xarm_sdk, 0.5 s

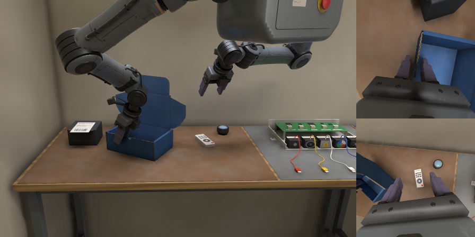R 344 -84 241, 58 -13 -81, -22 -98 0, 72. L 473 258 66, 37 21 -91, 49 -87 0, 30. Base. Camera -525 666 522, 78 -53 -33, -56 -83 1
right.set_servo_cartesian([343.8, -83.7, 241.4, -179.9, -36.1, -12.9])
right.set_gripper_position(651)
left.set_servo_cartesian([473.0, 258.2, 65.6, -180.0, -25.1, 29.5])
left.set_gripper_position(269)
base.move(0.0, 0.0, 0.0)

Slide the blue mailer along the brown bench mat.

right.set_servo_cartesian([343.8, -83.6, 241.3, -179.9, -36.1, -12.9])
left.set_servo_cartesian([474.2, 257.5, 65.6, -180.0, -25.1, 28.5])
left.set_gripper_position(61)
base.move(-0.2, -0.2, 0.0)
